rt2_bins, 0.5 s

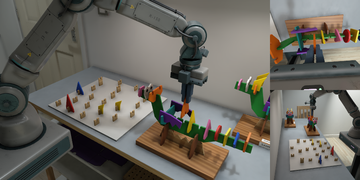R 415 -458 235, -1 1 -100, -7 -100 -1, 5. Base. Camera -261 -702 653, 73 49 -48, 55 -83 -2

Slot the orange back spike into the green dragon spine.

0 127 128 118 128 128 128 255 128 128 128
